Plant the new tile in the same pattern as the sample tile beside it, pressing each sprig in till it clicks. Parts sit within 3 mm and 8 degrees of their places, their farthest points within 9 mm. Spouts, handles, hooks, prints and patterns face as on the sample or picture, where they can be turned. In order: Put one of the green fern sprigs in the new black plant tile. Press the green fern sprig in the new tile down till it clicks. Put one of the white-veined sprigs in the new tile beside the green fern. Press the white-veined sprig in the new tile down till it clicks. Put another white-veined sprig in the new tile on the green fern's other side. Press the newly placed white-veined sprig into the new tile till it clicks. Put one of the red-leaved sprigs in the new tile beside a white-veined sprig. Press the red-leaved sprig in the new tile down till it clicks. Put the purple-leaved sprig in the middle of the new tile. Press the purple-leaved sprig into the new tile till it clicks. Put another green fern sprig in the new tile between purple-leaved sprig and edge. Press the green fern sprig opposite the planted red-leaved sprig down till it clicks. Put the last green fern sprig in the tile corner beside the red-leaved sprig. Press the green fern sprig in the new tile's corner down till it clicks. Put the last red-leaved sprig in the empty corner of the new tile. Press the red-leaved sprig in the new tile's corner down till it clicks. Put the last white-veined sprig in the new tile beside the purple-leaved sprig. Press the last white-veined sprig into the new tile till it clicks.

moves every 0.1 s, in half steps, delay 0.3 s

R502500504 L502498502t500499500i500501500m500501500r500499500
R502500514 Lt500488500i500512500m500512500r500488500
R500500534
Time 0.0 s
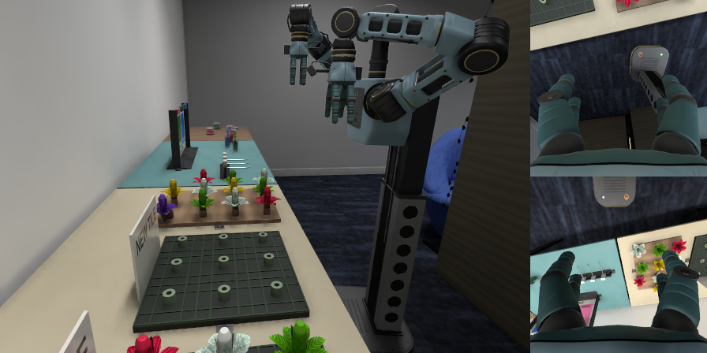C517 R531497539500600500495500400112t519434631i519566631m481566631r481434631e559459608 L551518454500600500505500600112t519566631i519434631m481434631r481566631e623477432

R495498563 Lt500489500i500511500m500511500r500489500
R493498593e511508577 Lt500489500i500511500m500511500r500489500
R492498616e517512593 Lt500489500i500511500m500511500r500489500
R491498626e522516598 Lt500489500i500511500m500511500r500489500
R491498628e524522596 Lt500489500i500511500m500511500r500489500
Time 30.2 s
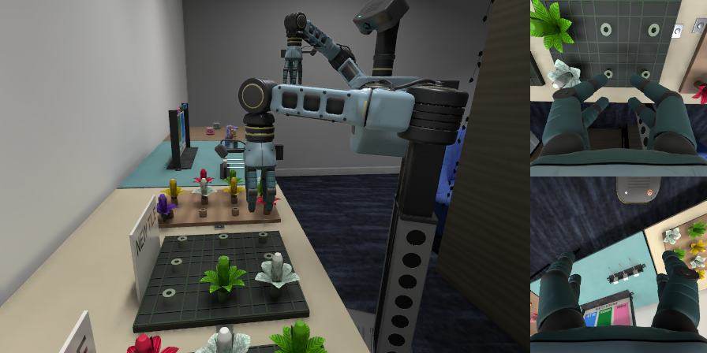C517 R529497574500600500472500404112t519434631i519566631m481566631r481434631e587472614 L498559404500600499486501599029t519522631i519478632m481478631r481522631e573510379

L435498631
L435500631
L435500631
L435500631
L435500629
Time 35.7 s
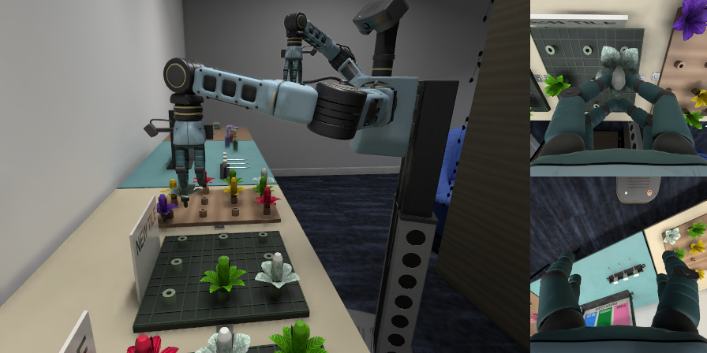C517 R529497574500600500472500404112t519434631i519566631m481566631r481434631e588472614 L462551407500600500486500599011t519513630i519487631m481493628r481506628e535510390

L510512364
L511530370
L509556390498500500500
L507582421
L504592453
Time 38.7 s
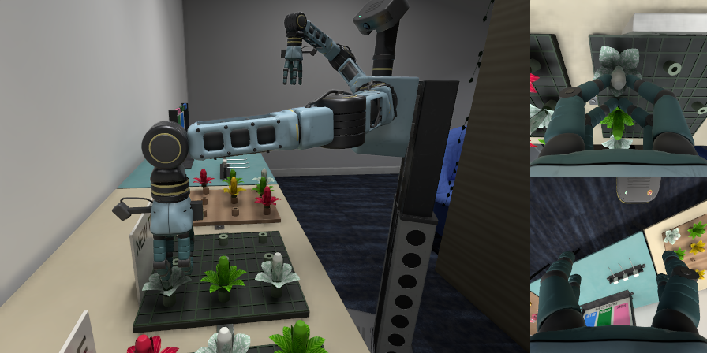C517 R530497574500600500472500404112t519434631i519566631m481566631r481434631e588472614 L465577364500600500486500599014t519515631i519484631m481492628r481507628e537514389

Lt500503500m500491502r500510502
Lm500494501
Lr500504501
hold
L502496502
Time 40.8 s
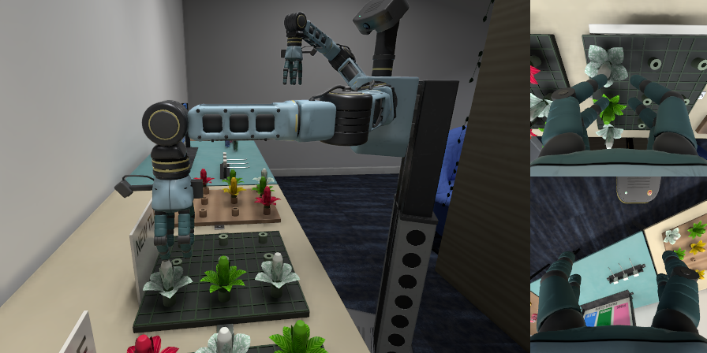C517 R530497574500600500472500404112t519434631i519566631m481566631r481434631e588472614 L464569370500600499486501599029t519522631i519477631m481478631r481522631e539513388

L502534500i500501502
L502534500
Li500502503
Li500502504
Li500502505
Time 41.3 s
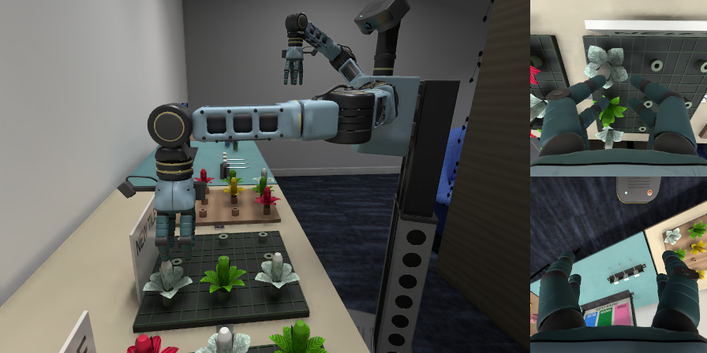C517 R530497575500600500472500404112t519434631i519566631m481566631r481434631e587472614 L464570370498600497485503599030t519522631i519476629m481478631r481522631e539513388

Li500503505
Li500503505
L502520500i500503505
L502498500
L507472511i500503504
L518444534
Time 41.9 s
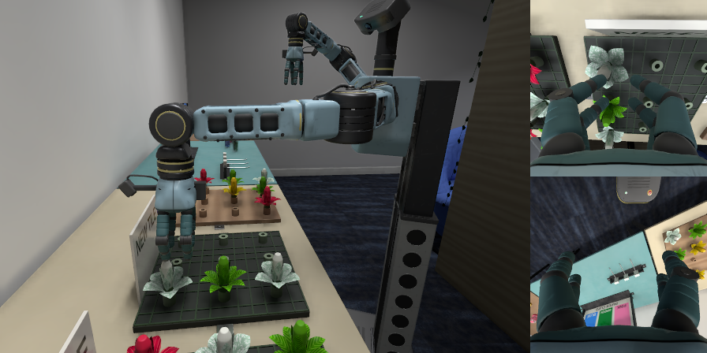C517 R531497576500600500472500404112t519434631i519566631m481566631r481434631e587472614 L464570370497600496485504599030t519522631i519477630m481478631r481522631e539513388

L534432566
L554440598i500500498
L565464621i500499497
L568484631i500498497
L566496633
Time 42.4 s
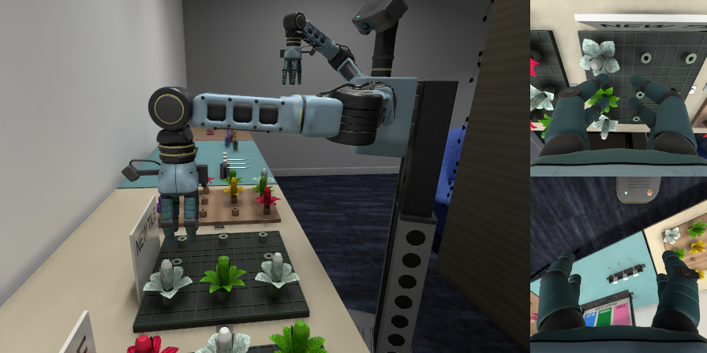C517 R529497574500600501472501404112t519434631i519566631m481566631r481434631e587472614 L466562376499600499486501599027t519522631i519479634m481478631r481522631e542512386

L564500631
L566500633
L568500633
L570498633
L569498635
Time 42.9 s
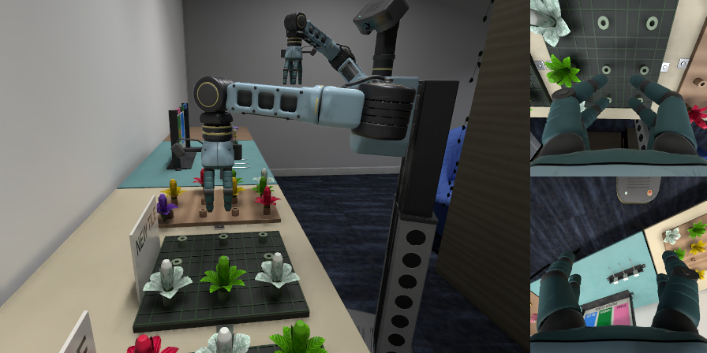C517 R529497574500600500472500404112t519434631i519566631m481566631r481434631e587472614 L479559402499600499486501599029t519522631i519478631m481478631r481522631e553509382

L567500635
L566500633
L566500633
L566500633502500500500
L566504631
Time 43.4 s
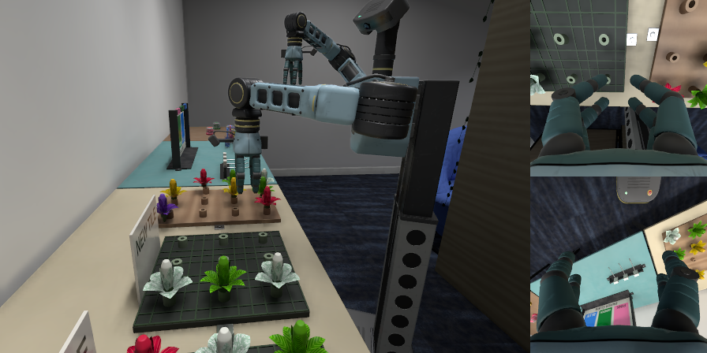C517 R530497574500600500472500404112t519434631i519566631m481566631r481434631e587472614 L493559429500600499486501599029t519522631i519477631m481478631r481522631e553509382

Re500500500 L563510625e420514540
L555520606e426512541
L539530576
L526530545
L513520521
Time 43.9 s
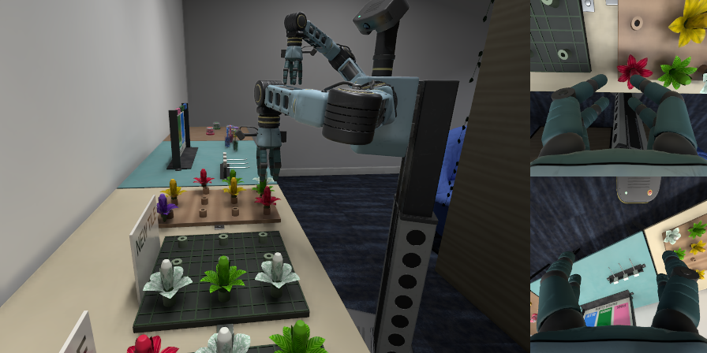C517 R530497574500600500472500404112t519434631i519566631m481566631r481434631e588472614 L506561456500600499486501599029t519522631i519477631m481478631r481522631e541512387

hold
hold
hold
hold
hold
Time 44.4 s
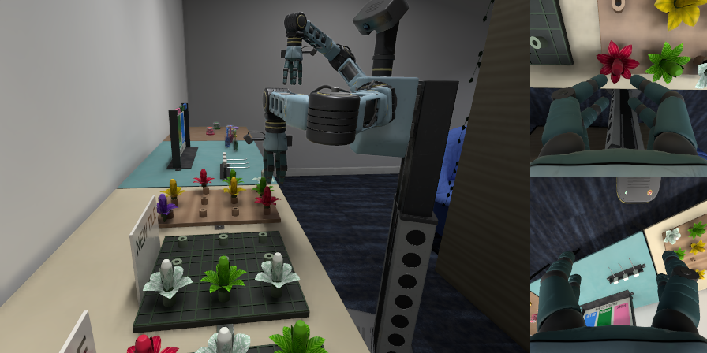C517 R530497574500600500472500404112t519434631i519566631m481566631r481434631e588472614 L510565464500600500486500599029t519522631i519477631m481478631r481522631e534513391

hold
L502500500
L502500498
hold
hold
L502500500
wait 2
L502522500
L502546500i500501500
L502562500t500497499i500506498m500505499r500495498
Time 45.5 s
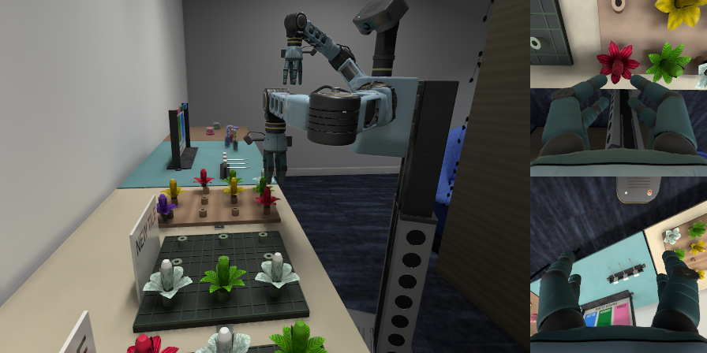C517 R530497575500600500472500404112t519434631i519566631m481566631r481434631e588472614 L510565463500600500486500599029t519522631i519477631m481478631r481522631e534513391

L502562498t500496500i500505500m500504500r500496500
L504546498t500495500
L504526500i500505499m500504499r500495499
Lt500497501i500503501m500503501r500497501
L502502502t500496501i500504501m500503501r500496501
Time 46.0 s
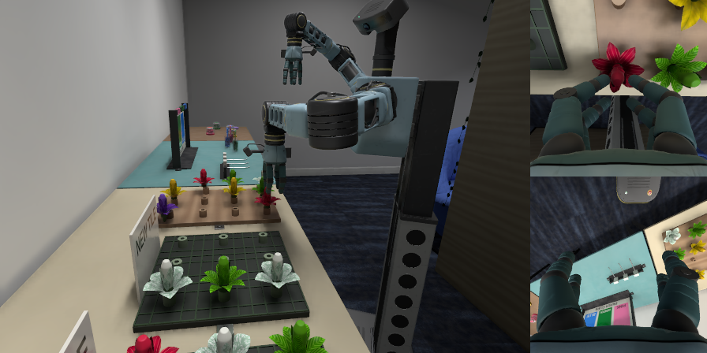C517 R530497575500600500472500404112t519434631i519566631m481566631r481434631e588472614 L509575463500600500486500599022t519520630i519481630m481481630r481519630e534515391

Lt500496500i500499501m500503501r500497501
Lt500500499m500504500r500495500
Lt500497499i500506498m500503499r500497499
Lt500495498i500512496m500507497r500493497
Lt500490497i500515494m500510495r500490495
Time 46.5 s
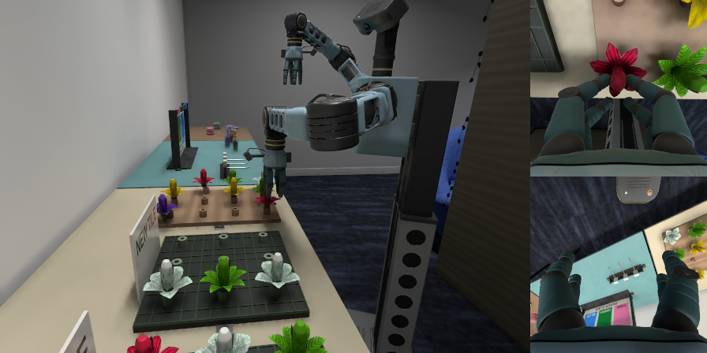C517 R530497575500600500472500404112t519434631i519566631m481566631r481434631e588472614 L510577463500600500486500599016t519515631i519483632m481485631r481514631e534516391

Lm500509496r500491496
L502486500t500490496i500514495r500494497
L502464500
L502432498
L503400496t500492497
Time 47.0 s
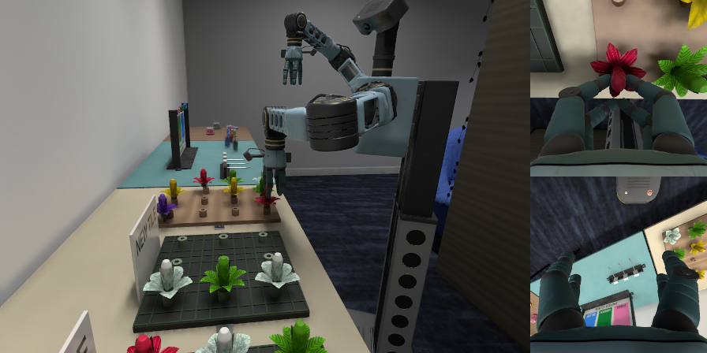C517 R530497575500600500472500404112t519434631i519566631m481566631r481434631e588472614 L510577463500600500486500599013t519514631i519485631m481493628r481506628e534516391

L503386477
L504388449
L504410417
L505442389
L505470371
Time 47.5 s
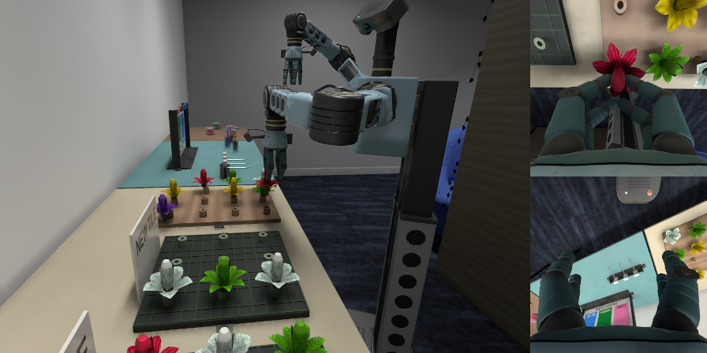C517 R530497575500600500472500404112t519434631i519566631m481566631r481434631e588472614 L510561461500600500486500599012t519513630i519485631m481493628r481506628e535513390

L506488362
L505494360e629494470
L505498360e619496484
L505500360e604502494
L505502358e593502499
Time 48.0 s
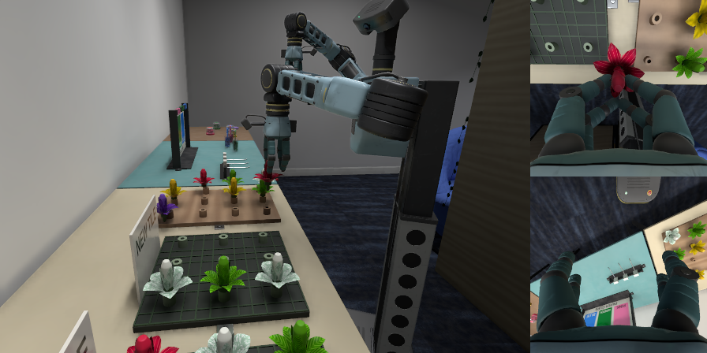C517 R530497574500600500472500404112t519434631i519566631m481566631r481434631e588472614 L510551438500600501486499599011t519513630i519486631m481493628r481506628e556508381

L506514362
L504532367
L505558389
L504584419
L504592451e516502502
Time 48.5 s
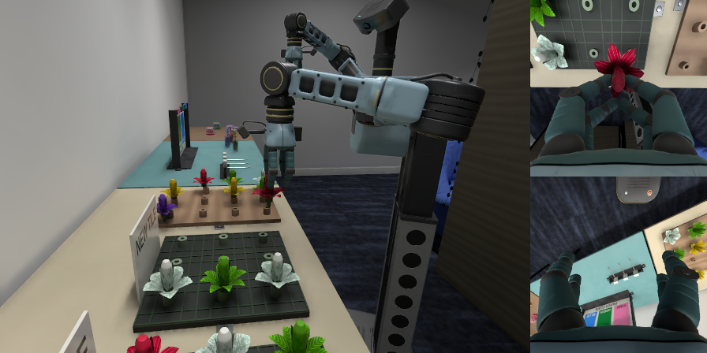C517 R530497574500600500472500404112t519434631i519566631m481566631r481434631e588472614 L510552410500600501486499599011t519513630i519486631m481493628r481506628e578508379

L503584477
L505558491
L504532498
hold
hold
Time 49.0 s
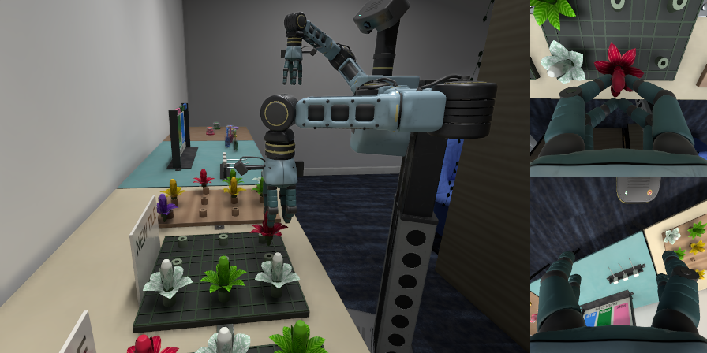C517 R529497574500600500472500404112t519434631i519566631m481566631r481434631e588472614 L510568396500600500486500599011t519513630i519486631m481493628r481506628e585508380

hold
hold
L502506500
L504512500
L504522500
L504526500
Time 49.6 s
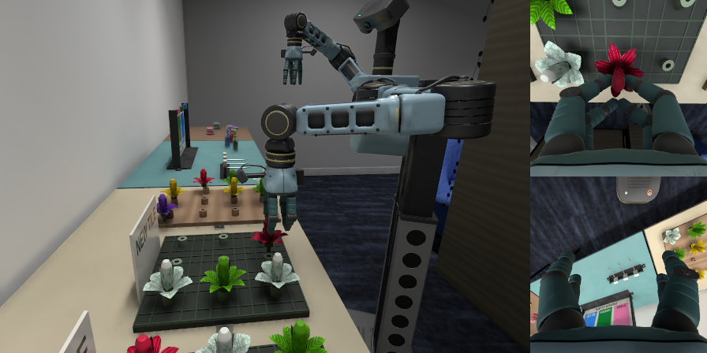C517 R530497574500600500472500404112t519434631i519566631m481566631r481434631e588472615 L510571396500600500486500599011t519513630i519486631m481493628r481506628e585508380

L502526500
L502520500t500494498i500510497m500503499r500497499
L502512502t500498500i500503499m500501500r500499500
L502506502t500501500i500499500m500499500r500501500
L502500502t500503500i500497500m500497500r500503500
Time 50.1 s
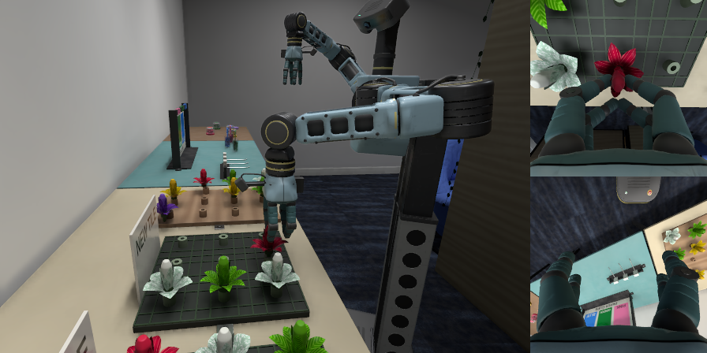C517 R530497574500600500472500404112t519434631i519566631m481566631r481434631e588472615 L510576396500600500486500599011t519513630i519486631m481493628r481506628e584507380

L502498500t500505499i500496499m500495500r500505500
L502490500t500508500i500493500m500490502r500511502
L502480502m500489502r500512502
L502462504t500503501i500496500m500491502r500510502
L503448508m500494501
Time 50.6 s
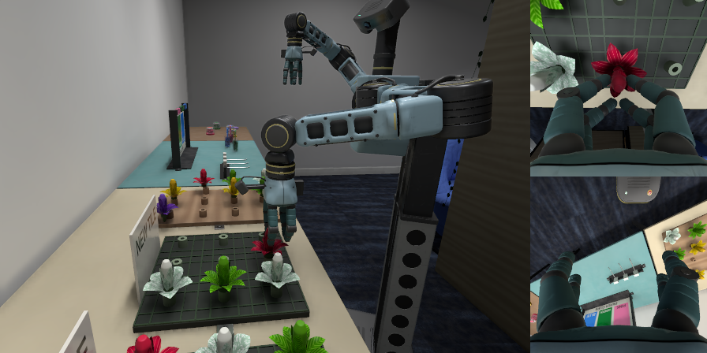C517 R530497574500600500472500404112t519434631i519566631m481566631r481434631e588472615 L510577396500600500486500599020t519518630i519482631m481489628r481510628e584507380

L500448516m500496501r500504501e496504500
L499460524e492508499
L497480529
L497494529
L498508520
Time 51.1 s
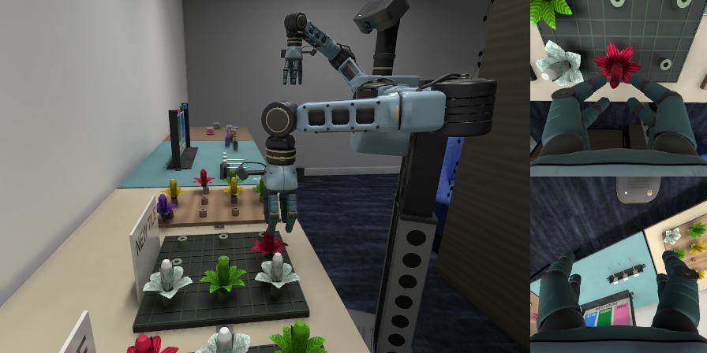C517 R530497574500600500472500404112t519434631i519566631m481566631r481434631e588472614 L510569397499600500486500599029t519522631i519477631m481479631r481521631e585507380

L501516512
L502520504
L504520502
L502522502
L502526502i500500501
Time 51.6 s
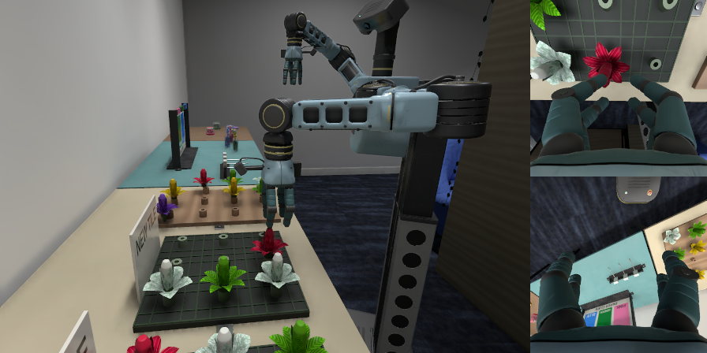C517 R529497574500600500472500404112t519434631i519566631m481566631r481434631e588472614 L509569401500600500486500599029t519522631i519477631m481478631r481522631e583508380

L502528500
L502528500
Li500500503
Li500500504
hold
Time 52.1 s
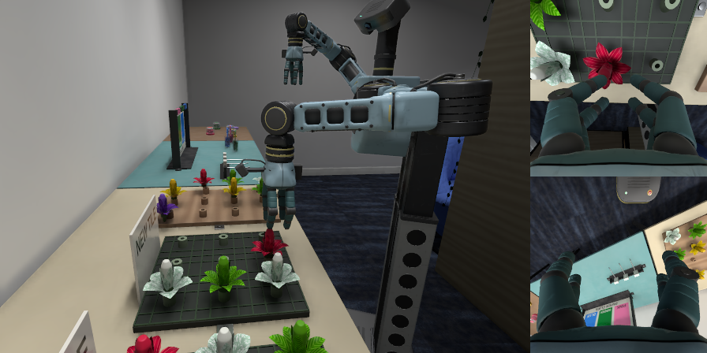C517 R530497575500600500472500404112t519434631i519566631m481566631r481434631e587472614 L510570401498600497485502599029t519522631i519477629m481478631r481522631e583507380

Li500500505
hold
Li500500505
L500516500i500500505
L502496500
L489472507
L470446518i500500503
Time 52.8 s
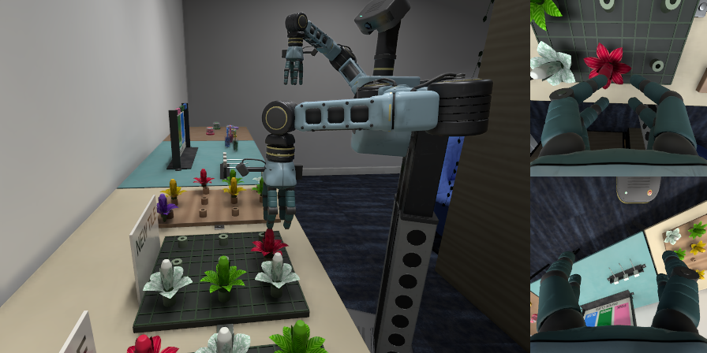C517 R530497575500600500472500404112t519434631i519566631m481566631r481434631e587472614 L510570401497600496485503599029t519522631i519478630m481478631r481522631e583507380

L442434535i500501500e425508495
L418448552i500500498e395514497
L399470566i500500497
L390488570
L386496570
